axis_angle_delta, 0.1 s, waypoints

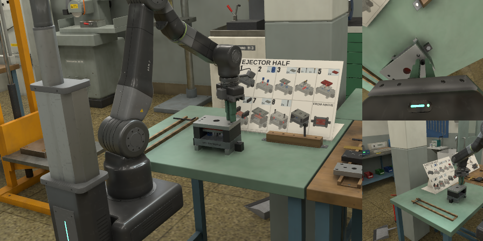R 464 -154 123, 0 0 -100, -48 -88 0, 12. Base. Camera -932 -913 652, 78 54 -31, 55 -83 -8

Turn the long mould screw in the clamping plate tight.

position: 0.0 0.0 0.0; rotation: 0.00 0.00 -1.00 19.5; gripper: 0.0
base: 0.0 0.0 0.0
